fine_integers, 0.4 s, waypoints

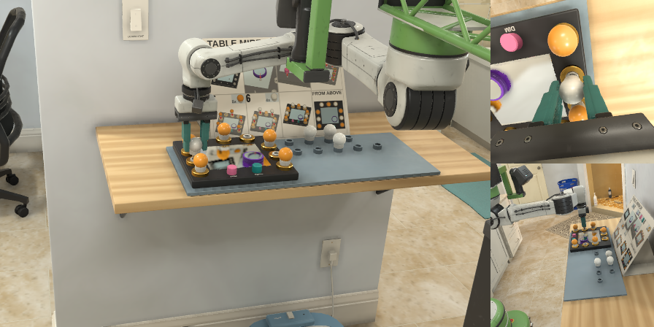R 775 323 82, 0 0 -100, 0 100 0, 33. Base. Camera -710 668 730, 87 -28 -41, -28 -96 5
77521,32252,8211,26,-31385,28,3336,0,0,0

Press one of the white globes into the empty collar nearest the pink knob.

77538,32260,7793,43,-31390,19,2349,6,7,3
